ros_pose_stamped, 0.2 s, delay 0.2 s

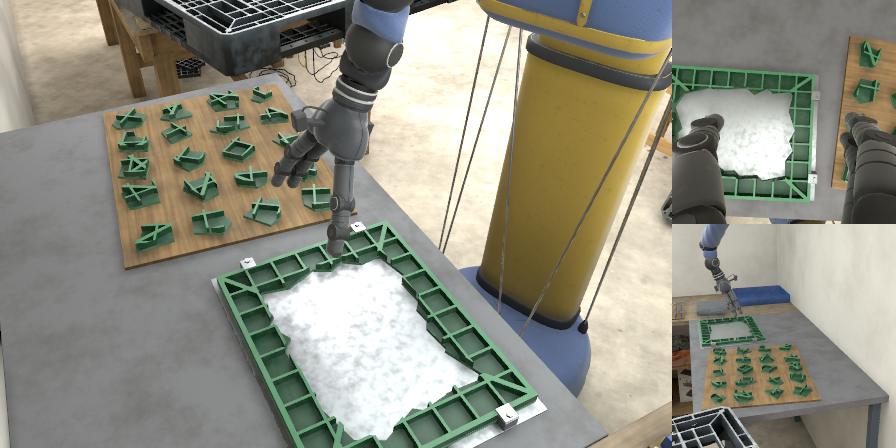R 729 -79 183, 37 -13 -92, -35 -94 0, 152, tips 0 -92 177, 15 90 178, -15 90 178. Base. Camera 1216 431 754, -55 -52 -65, -68 73 0
pose: {position: {x: 0.7293, y: -0.0788, z: 0.1834}, orientation: {x: 0.965, y: -0.174, z: 0.196, w: 0.033}}
gripper: {position: 0.1523}
thumb: {thumb_x: 0.0000, thumb_y: -0.0919, thumb_z: 0.1767}
index: {index_x: 0.0152, index_y: 0.0903, index_z: 0.1782}
middle: {middle_x: -0.0152, middle_y: 0.0902, middle_z: 0.1782}
base: {forward: 0.0000, left: 0.0000, turn_left: 0.000}

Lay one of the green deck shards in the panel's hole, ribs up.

pose: {position: {x: 0.7249, y: -0.1614, z: 0.1836}, orientation: {x: 0.963, y: -0.182, z: 0.195, w: 0.035}}
thumb: {thumb_x: 0.0000, thumb_y: -0.0917, thumb_z: 0.1767}
index: {index_x: 0.0152, index_y: 0.0901, index_z: 0.1782}
middle: {middle_x: -0.0152, middle_y: 0.0901, middle_z: 0.1782}
